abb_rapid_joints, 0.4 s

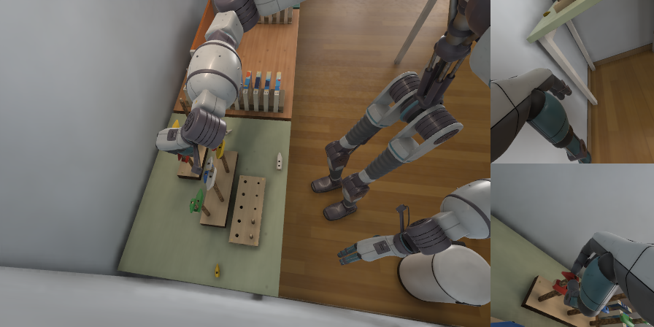R joints 84 23 -84 91 27 -103 89, 766 -61 946, -1 -25 -97, 87 -48 12, 3, tips 24 40 133, 27 72 135, 9 55 79. L joints -32 13 18 121 30 -41 -13, 249 382 652, 0 0 -100, -100 0 0, 119, tips 21 14 152, 30 -130 154, 6 -130 154. Torso joints 531. Base. Camera 621 402 1627, -6 -46 -89, -96 28 -8
T_ROB_R: MoveAbsJ [84.0,22.8,-84.5,91.4,27.4,-103.4,88.8], vmax, fine, tool0;
T_ROB_R: g_MoveTo 3.4;
T_ROB_R: Set_thumb [24.0,40.1,133.2];
T_ROB_R: Set_index [27.3,72.3,135.4];
T_ROB_R: Set_middle [9.0,55.5,78.9];
T_ROB_L: MoveAbsJ [-32.1,12.6,18.0,121.1,30.1,-41.1,-12.9], vmax, fine, tool0;
T_ROB_L: g_MoveTo 119.0;
T_ROB_L: Set_thumb [21.4,13.6,151.9];
T_ROB_L: Set_index [29.9,-129.6,153.6];
T_ROB_L: Set_middle [5.8,-130.2,154.5];
Set_torso [530.6];
Set_base [0.0,0.0,0.0];

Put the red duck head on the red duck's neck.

T_ROB_R: MoveAbsJ [84.4,22.9,-84.1,92.0,27.7,-104.1,88.5], vmax, fine, tool0;
T_ROB_R: g_MoveTo 10.2;
T_ROB_R: Set_thumb [23.9,34.0,133.3];
T_ROB_R: Set_index [26.3,79.4,135.5];
T_ROB_R: Set_middle [9.0,55.0,81.4];
T_ROB_L: Set_thumb [21.4,13.5,151.9];
T_ROB_L: Set_index [30.0,-129.5,153.6];
T_ROB_L: Set_middle [5.8,-130.1,154.5];
Set_base [-0.1,-0.1,0.0];
